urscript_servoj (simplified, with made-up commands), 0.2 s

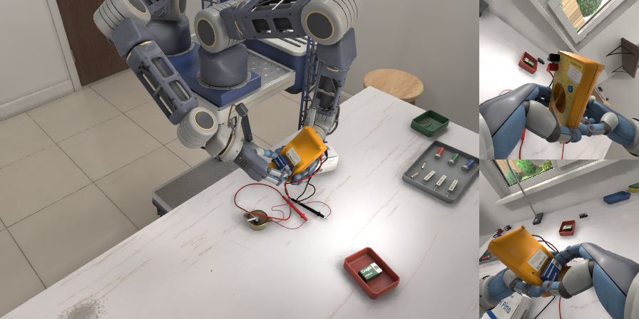R joints -36 71 45 76 27 30 -16, 343 494 132, -87 12 -47, 28 91 -29, 41, tips 11 15 104, 19 69 105, 4 69 105, -9 37 47. L joints 91 63 -15 129 -76 -99 98, 321 502 125, 98 -21 5, -21 -93 28, 67, tips 12 -2 104, 18 -83 106, 3 -79 105, -11 -79 103. Torso joints 527. Camera 914 975 791, -51 -56 -66, -73 68 -1
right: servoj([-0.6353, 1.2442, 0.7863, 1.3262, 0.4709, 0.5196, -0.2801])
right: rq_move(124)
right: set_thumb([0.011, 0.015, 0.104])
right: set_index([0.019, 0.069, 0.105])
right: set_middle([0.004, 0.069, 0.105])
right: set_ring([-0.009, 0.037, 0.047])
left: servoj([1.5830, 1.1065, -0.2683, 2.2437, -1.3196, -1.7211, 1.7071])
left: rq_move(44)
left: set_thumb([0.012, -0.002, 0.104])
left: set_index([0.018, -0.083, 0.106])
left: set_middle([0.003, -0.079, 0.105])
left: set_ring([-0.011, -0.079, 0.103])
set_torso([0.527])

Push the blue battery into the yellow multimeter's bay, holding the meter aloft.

right: servoj([-0.6364, 1.2450, 0.7897, 1.3358, 0.4725, 0.5118, -0.2816])
right: rq_move(91)
right: set_thumb([0.012, 0.007, 0.104])
right: set_index([0.019, 0.075, 0.105])
right: set_middle([0.004, 0.076, 0.105])
right: set_ring([-0.009, 0.036, 0.048])
left: servoj([1.5785, 1.1043, -0.2627, 2.2498, -1.3090, -1.7192, 1.7046])
left: rq_move(93)
left: set_thumb([0.015, -0.038, 0.098])
left: set_index([0.018, -0.072, 0.108])
left: set_middle([0.003, -0.067, 0.105])
left: set_ring([-0.010, -0.073, 0.103])
